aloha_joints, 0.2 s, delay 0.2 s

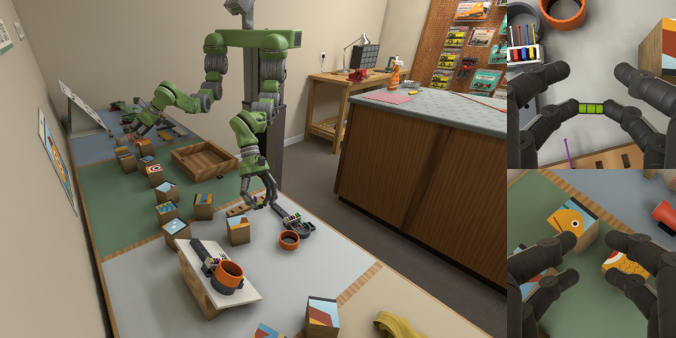R joints -25 40 30 49 78 139 -76, 674 -120 1024, 32 -64 -70, -89 -45 0, 22, tips 18 -19 147, 18 19 147, -18 20 146, -18 -20 146. L joints 25 35 43 29 133 93 -84, 674 568 954, 29 50 -82, 86 -50 0, 36, tips 18 26 147, 18 -26 147, -18 -17 146, -18 17 146. Torso joints 656. Base. Camera 1169 928 1430, -68 -54 -50, -62 79 0
[0.441, 0.618, 0.744, 0.512, 2.321, 1.616, -1.466, 0.28, 0.018, 0.026, 0.147, 0.018, -0.026, 0.147, -0.018, -0.017, 0.146, -0.018, 0.017, 0.146, -0.432, 0.692, 0.526, 0.855, 1.361, 2.434, -1.325, 0.17, 0.018, -0.019, 0.147, 0.018, 0.019, 0.147, -0.018, 0.020, 0.146, -0.018, -0.020, 0.146, 0.656, 0.000, 0.000, 0.000]

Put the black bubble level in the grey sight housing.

[0.442, 0.656, 0.788, 0.492, 2.292, 1.695, -1.521, 0.28, 0.019, 0.026, 0.146, 0.018, -0.027, 0.146, -0.018, 0.004, 0.136, -0.018, -0.004, 0.136, -0.433, 0.693, 0.525, 0.854, 1.362, 2.433, -1.324, 0.18, 0.018, -0.019, 0.147, 0.018, 0.019, 0.147, -0.018, 0.020, 0.146, -0.018, -0.020, 0.146, 0.656, 0.000, 0.000, 0.000]
